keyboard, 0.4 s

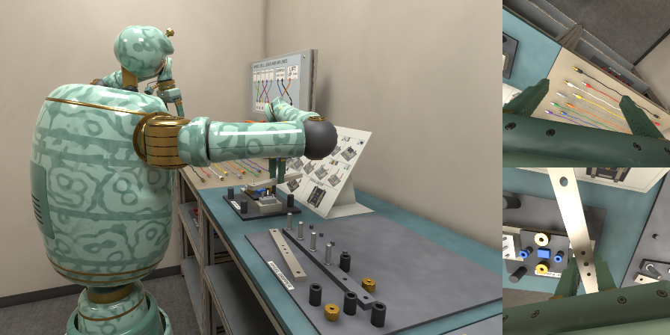R 82 271 965, 0 100 -1, 68 0 -73, 24. L -304 115 1269, 16 98 13, -65 0 76, 110. Base. Camera 388, 0 24 97, 100 0 0

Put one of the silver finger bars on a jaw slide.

R> a45 r7 w82 e14 x24
